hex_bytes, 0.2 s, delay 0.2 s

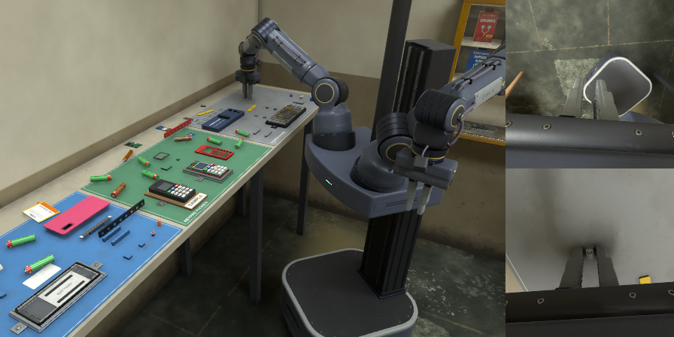R -19 667 1890, 0 100 0, 82 0 -57, 17. L 359 511 746, 0 100 0, -80 0 60, 15. Base. Camera 1535, 0 49 87, 100 -1 0

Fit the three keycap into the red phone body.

7FF8057FD800800800F2B800800800800800800DCD800800800
